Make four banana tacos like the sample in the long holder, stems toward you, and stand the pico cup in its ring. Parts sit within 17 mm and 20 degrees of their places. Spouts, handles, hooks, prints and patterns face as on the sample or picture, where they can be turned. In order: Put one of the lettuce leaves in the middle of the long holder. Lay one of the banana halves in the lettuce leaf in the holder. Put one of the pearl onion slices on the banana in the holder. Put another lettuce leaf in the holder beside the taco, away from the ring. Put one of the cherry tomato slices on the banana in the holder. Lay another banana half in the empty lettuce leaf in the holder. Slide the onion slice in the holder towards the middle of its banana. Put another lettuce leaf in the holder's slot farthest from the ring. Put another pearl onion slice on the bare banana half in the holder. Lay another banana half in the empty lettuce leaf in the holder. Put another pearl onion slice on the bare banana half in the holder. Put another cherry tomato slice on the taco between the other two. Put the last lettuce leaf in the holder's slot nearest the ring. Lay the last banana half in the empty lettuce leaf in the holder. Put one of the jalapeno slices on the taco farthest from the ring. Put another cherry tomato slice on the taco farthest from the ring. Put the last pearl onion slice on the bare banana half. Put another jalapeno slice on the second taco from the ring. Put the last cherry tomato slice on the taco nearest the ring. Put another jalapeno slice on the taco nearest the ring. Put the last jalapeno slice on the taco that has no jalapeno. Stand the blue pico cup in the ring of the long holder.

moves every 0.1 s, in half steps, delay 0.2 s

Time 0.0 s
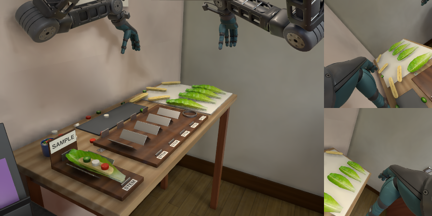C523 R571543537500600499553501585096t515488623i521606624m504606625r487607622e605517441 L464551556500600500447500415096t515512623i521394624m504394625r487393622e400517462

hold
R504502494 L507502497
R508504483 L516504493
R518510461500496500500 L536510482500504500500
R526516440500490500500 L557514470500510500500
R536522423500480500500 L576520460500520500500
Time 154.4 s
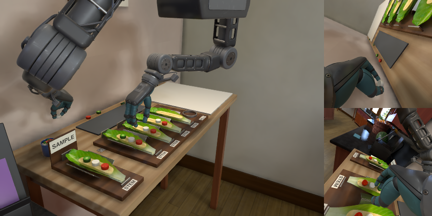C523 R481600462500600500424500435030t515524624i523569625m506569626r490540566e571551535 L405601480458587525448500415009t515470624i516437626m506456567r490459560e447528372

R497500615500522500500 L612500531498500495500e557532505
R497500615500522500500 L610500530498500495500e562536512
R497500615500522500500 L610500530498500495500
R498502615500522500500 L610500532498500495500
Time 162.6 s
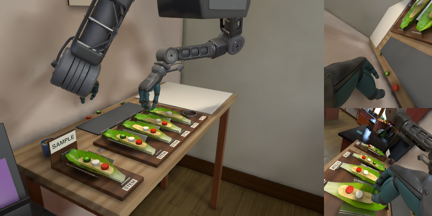C523 R489600493500600500428500431015t517528625i523559626m506558626r490541559e582540556 L419600515470594518448500414021t515479625i515428625m506457574r490460566e445543403

L496570500
L497570499
L498558501
L500544500
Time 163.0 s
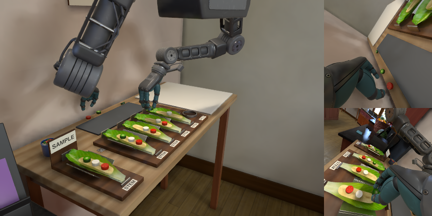C523 R489600493500600500428500431015t517528625i523559626m506558626r490541559e582540556 L418612515470594518448500414021t515479625i515428625m506457574r490460566e447544407

L500534500
L500518500
hold
Rm499495497 L501508497
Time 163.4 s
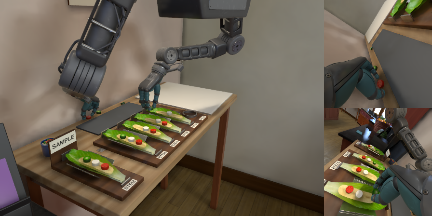C523 R489600493500600500428500431015t517528625i523559626m506558626r490541559e582540556 L418620516470594518448500414022t514479624i515428625m506457574r490460566e448545409

L501508497499500498500t501499500
hold
L501506497
R503508501 L501500497t502498500i501501500
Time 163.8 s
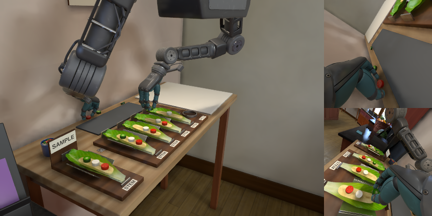C523 R489600493500600500428500431015t517528625i523559626m506558625r490541559e582540556 L418620516470594518448500414022t514479624i515428625m506457574r490460566e448545409

R503518501 L501494497t501494500i500505500
R504530500 L500498500
R502536499 L498504501t500495500i500505500
R503536501 Lt500496500i500505500
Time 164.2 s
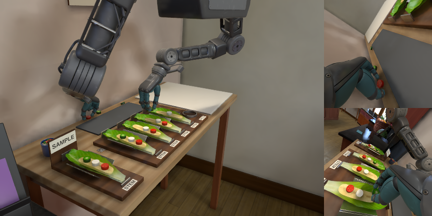C523 R490602493500600500428500431015t517528625i523559626m506557625r490541559e582540555 L418620515471594518448500414017t515476624i515430625m506457574r490460566e447545409

R502530499 Lt500496500i500505500
R502524499 L502504499t500496500i500505500
R500518500t500507498i500497499m500497499 Lt500495500i500505500
R501512502t500502500i500499500m500499500 Lt500499500i500502500
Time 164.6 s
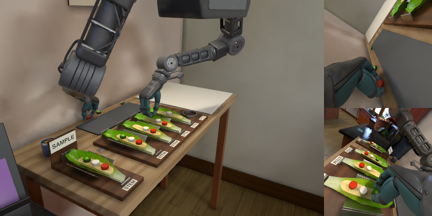C523 R490609493500600500428500431015t517528625i523559626m506557625r490541559e582541554 L417620515471594518448500414011t515472625i515435626m506457574r490460566e447545409

R500506500t500499500i500501500m500501500 Lt501495498i501505498m500500499r500500499
Rt500497500i500503500m500503500 Lt501494498i501506498m500500497r500500497
Rt500495500i500505500m500505500 Lt501492498i501508498
Rt499493499i500510500m500511500r500499503 Li501507499m500500497r500500497
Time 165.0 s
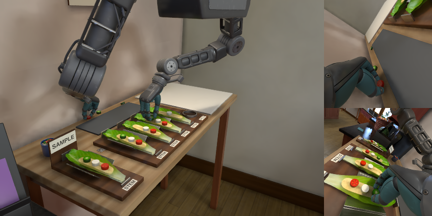C523 R490611493500600500428500431018t517527625i524560626m506559626r490541559e582541554 L418620516471594518448501414009t514471624i515437625m506457574r490460565e447545409

Rt499498499m500509500r500499505 Lm500500497r500500497
R500496500i500505500r500499505
R500490500t499503500m501502500r500500504 Lm500500497r500499498
R500482500
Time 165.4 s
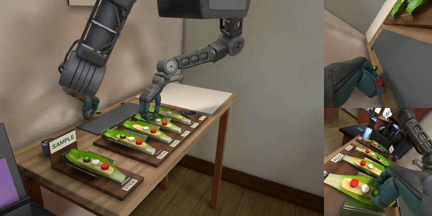C523 R490611493500600500428500431032t516522624i524569626m506569625r490540563e582541554 L418620516471594518448501414008t515470624i515438626m507456570r490460561e447545409

R500476500
R498462501r500500501
R497448499
R497454499
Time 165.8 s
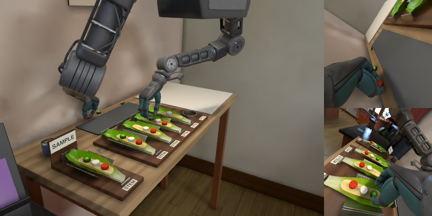C523 R490607493500600500428500431030t515524625i524569626m507570625r490540565e582540555 L418620516471594518448501414007t515470624i515438626m507456567r490459560e447545409

R499468498
R499484498
hold
hold
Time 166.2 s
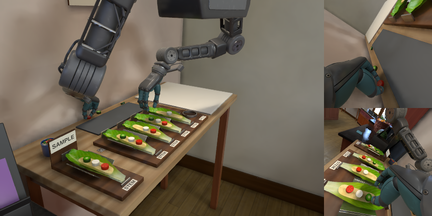C523 R489599493500600500428500431030t515524625i524569626m507570625r490540566e582540556 L418620516471594518448501414007t515469624i515438626m507456567r490459560e447545409

hold
Rt500496501i500505501m499496498
Rt499485502i497517502m498483486
Rt500473500i495528500m499477469
Rt500470498i495527498m500479459
Rt500477497i494521496m501491467
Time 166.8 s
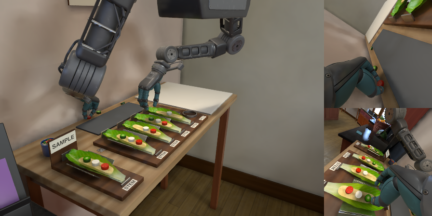C523 R489599493500600500428500431038t515516626i522580628m505559618r490540566e582540556 L418620516471594518448501414007t515469624i515438626m507456567r490459560e447545409

Rt500487497m501499481
Rm501499491
Rm500499495
R499500503t500510502i499495502m500499497
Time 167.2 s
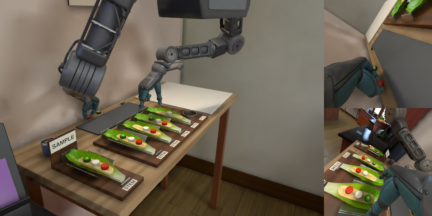C523 R489599493500600500428500431071t515489623i516606624m506545578r490540566e582540556 L418620516471594518448501414007t515469624i515438626m507456567r490459560e447545409

R495500509t500517502i499488502 L501500497
R487500521t500516501 L501494497
R477502541501498502500t500511500i500487500 L499484498t502496499i501505498m500500499r500500499
R464502562503496503500t500510500i500490500 L498470501
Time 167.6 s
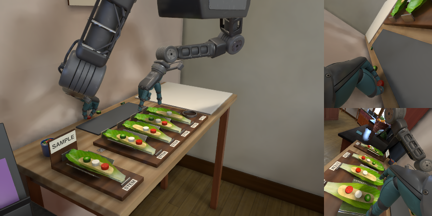C523 R489599494500600500428500431056t515500625i515597626m506544574r490540566e582539557 L418620515471594518448500414007t515469624i515438626m507456567r490459560e447545409

R456502579504492505500t500514500i500490500 L500444500i500504499m499500500r500500501
R450502585504490505500t500513500i500489500 L508424499t500495499m500500501r500500501
R449502588504488505500t500510500i500489500 L533422496
R450500590507488506500t500502500i500489500 L563436494e519504470
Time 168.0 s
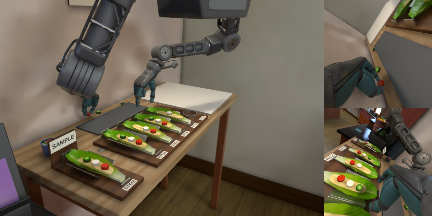C523 R481599508498600502431500428035t515514625i515585626m506544574r490540566e576536564 L418611515471594518448500414008t516470624i515438625m506456567r490459560e446544405

R452502589505488506500t500501500i500495500 L590462491e537512470
R449502588505488506500t500498500 L604484487e549514472
R448502589505488506500t501505499i501494499m500500499r500500499 L608496487
R449502588505488506500t500502500i500498500m500500501r500499500 L609500489
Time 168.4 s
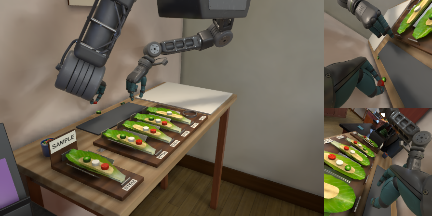C523 R471600527493600505437500422024t515519625i515574626m506543574r490540566e569531571 L432600514471594518448500414007t515470624i515438626m507456567r490459560e452545398

R450502590505490506500t500505499i500495499m500500499r500500499 L609502489
R451502587505490506500t499500500i500501500m500500501r500500501 L609500489
R452502580505490506500i500501500 L608500487
R459502571t500499500 L608500487
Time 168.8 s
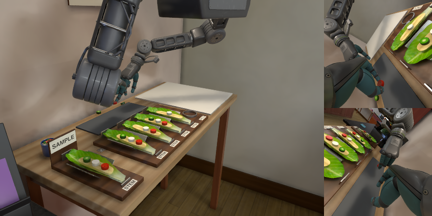C523 R460600545488599508444500417019t515523624i515570625m506543574r490540565e561529573 L455600511471594518448500414007t515470624i515438626m507456568r490459560e464548394

R471500552501496502500 L610500486e577506486
R482500532501498502500 L611500488e580504488
R493500514 L611500488e578500489
L608500487e576494488
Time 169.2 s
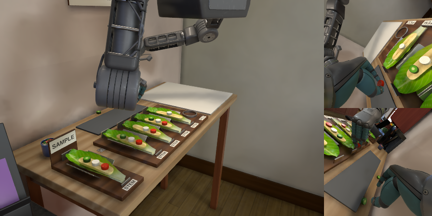C523 R452600559485599508448499415020t515522624i515572625m506543574r490540566e555528574 L477600508471594518448500414007t515470624i515438626m507456568r490459560e479549390

R500500500 L608500487
L606500488
L600500488
L589500489
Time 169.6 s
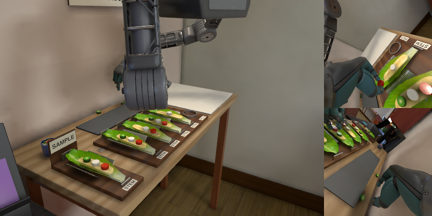C523 R452600560485598509448500415020t515522624i515572625m506543574r490540566e554528574 L500600505471594518448500414007t515470624i515438626m507456568r490459560e495547388

L567500492
L542500497
L517500499
hold
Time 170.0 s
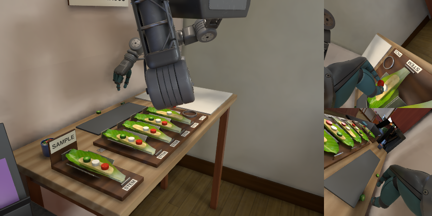C523 R452600559485598509448500415020t515522624i515572625m506543574r490540566e554528574 L516600503471594518448500414007t515470624i515438626m507456568r490459560e505545387

hold
hold
hold
L500514500
L500528500
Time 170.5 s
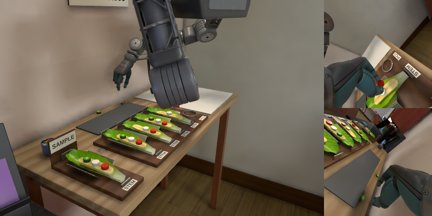C523 R452600559485598509448500415020t515522624i515572625m506543574r490540566e554528574 L517600503471594518448500414007t515470624i515438626m507456568r490459560e505544387

L498534501
L498534501
L500532500
L500526500t500497500i501504499
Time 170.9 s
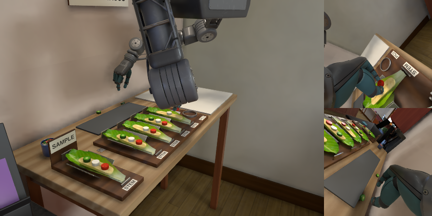C523 R452600559485598509448500415020t515522624i515572625m506543574r490540566e554528574 L517605503471594518448500414007t515470624i515438626m507456568r490459560e504545388

L500516500t500499500i500501500
L500508500t500501500i500499500
Lt500503500i499497500
Lt500505500i499495500
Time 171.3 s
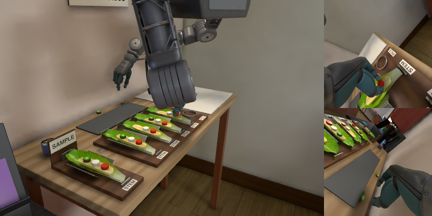C523 R452600559485598509448500415020t515522624i515572625m506543574r490540566e554528574 L517610503471594518448500414008t515470625i515437626m507456568r490459560e504545388

Lt500509500i500490500m500500502r500501503
Lt500506500i500493500m500501504r500501504
L500494500t500503500r500501505
L500488500m500501503
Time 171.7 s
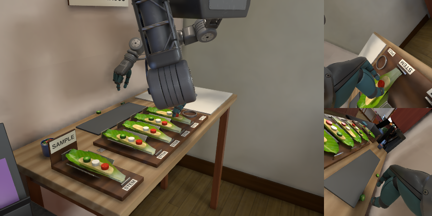C523 R452600559485598509448500415020t515522624i515572625m506543574r490540566e554528574 L517610503471594518448500414019t515477625i515430626m507456569r490459562e504545388

L498482501m500500502
L495476502r500500501
L477462508m499499502
L456454513
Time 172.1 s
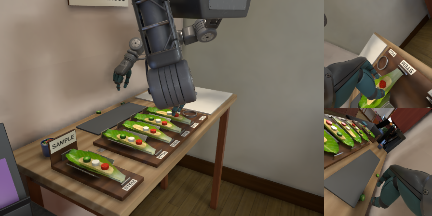C523 R452600559485598509448500415020t515522624i515572625m506543574r490540566e554528574 L517607503471594518448500414021t515478625i515428626m507457572r490460565e504545388

L426466522e463514514
L409486527
L399498529
L397500530
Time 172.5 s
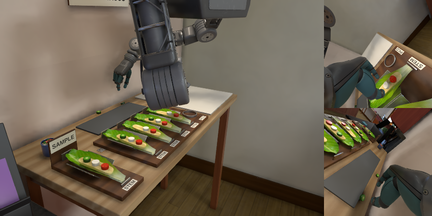C523 R452600559485598509448500415020t515522624i515572625m506543574r490540566e554528574 L506600507471594518448500414021t515478625i515428626m506457574r490460566e497548390

L397500530
L399500529
L399500529
L399502529e440504533
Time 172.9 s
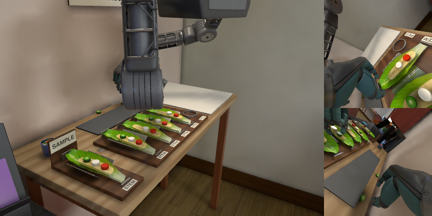C523 R452600559485598509448500415020t515522624i515572625m506543574r490540566e554528574 L485600513471594518448500415021t515478625i515428626m506457574r490460566e482551397

L399502529e441502535
L399500529e439500536
L397500530e439496536
L399500529
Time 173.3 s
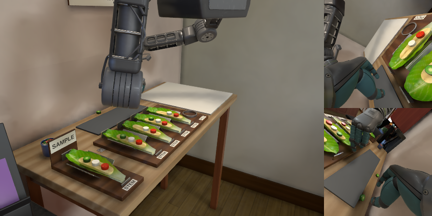C523 R452600559485598509448500415020t515522624i515572625m506543574r490540566e555528574 L464600519471594518448500414021t515478625i515428626m506457574r490460566e469551403

L399500529
L401500529
L407500528
L419500525
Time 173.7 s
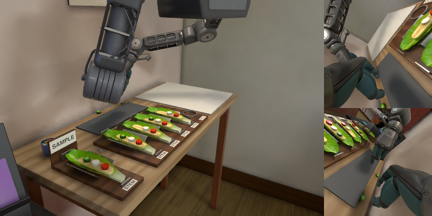C523 R452600559485598509448500415020t515522624i515572625m506543574r490540566e555528574 L443600526471594518448500414021t515478625i515428626m506457574r490460566e457549411

L442500517
L464500512
L485500505
hold
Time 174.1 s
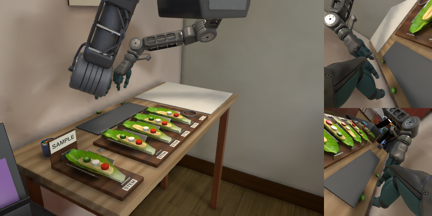C523 R452600560485598509448500415020t515522624i515572625m506543574r490540566e554528574 L428600530471594518448500414021t515478625i515428626m506457574r490460566e450547417

hold
hold
hold
L500514500
L500532500
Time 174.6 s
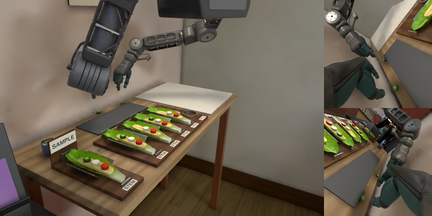C523 R452600559485598509448500415020t515522624i515572625m506543574r490540566e554528574 L427600531471594518448500414021t515478625i515428626m506457574r490460566e450547417

L497556499
L496572500e514506516
L496570500e514506518
L500558500
